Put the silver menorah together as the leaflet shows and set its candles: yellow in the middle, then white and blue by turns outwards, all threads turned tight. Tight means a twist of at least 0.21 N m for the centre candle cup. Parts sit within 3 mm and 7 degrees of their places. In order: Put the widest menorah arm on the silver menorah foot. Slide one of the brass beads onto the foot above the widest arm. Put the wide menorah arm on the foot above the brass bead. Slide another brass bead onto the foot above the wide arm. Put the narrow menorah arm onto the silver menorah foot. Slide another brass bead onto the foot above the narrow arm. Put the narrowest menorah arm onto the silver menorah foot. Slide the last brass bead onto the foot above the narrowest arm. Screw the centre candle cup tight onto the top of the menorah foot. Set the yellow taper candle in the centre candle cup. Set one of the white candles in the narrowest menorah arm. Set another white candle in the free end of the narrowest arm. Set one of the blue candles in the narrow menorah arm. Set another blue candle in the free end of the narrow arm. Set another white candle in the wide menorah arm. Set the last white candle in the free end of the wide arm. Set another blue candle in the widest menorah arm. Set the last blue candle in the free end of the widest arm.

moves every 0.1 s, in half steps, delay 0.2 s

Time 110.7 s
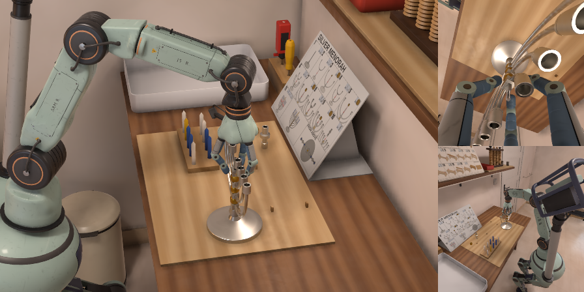C533 R510754615499600499598501519037t500473647i524513646m478513646e426677632

R503402526
R507410541
R509438563
R512470583
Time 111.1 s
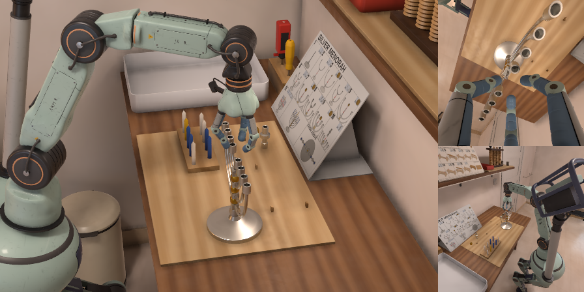C533 R511735618500600499598500519039t500473647i524513646m477514646e425676633

R514504595502502502500
R515528597
R514542595
R512546596
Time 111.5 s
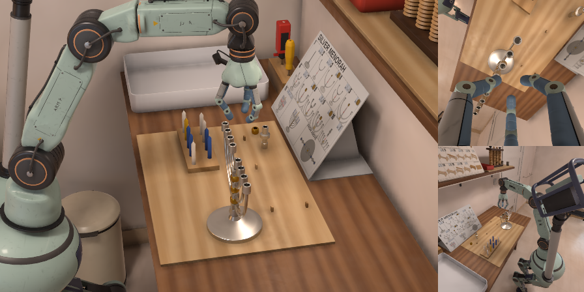C533 R513728635499600499598501518039t500473647i523513646m477514646e428677636

R514546595
R514546593
R514548593
R514550595
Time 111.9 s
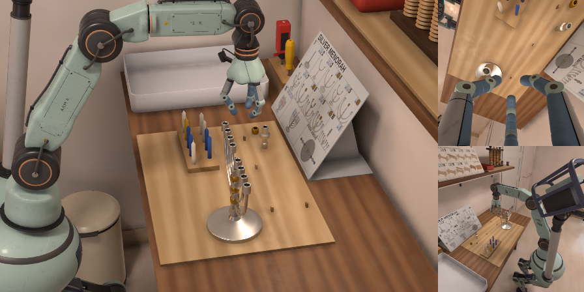C533 R516737655499600499598501518039t500473647i523513646m477514646e431680642

R514550593502502500500
R514550593
R513550591
R513552591
